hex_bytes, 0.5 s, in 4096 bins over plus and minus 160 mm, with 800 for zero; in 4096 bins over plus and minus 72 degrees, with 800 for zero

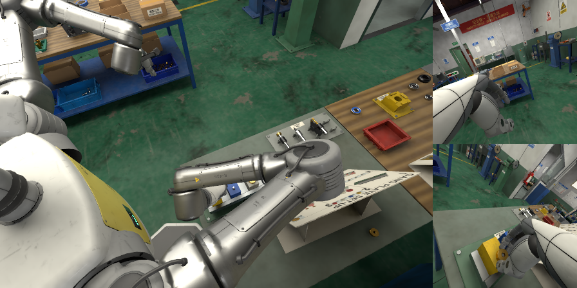R -73 775 271, -1 100 0, 61 1 79, 21, tips 15 31 134, 25 69 135, 7 68 135, -11 43 65. L -306 520 713, 14 93 35, 48 24 -84, 33, tips 15 -26 134, 26 -75 135, 7 -75 135, -11 -43 71. Base. Camera 880, -7 84 54, 100 9 0

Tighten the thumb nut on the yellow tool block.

7F97FD8087FF800E75F0480080080080080080080080080080080F7DB7FE7FA804800800800AEE800800800800800800800800800800800800800800800
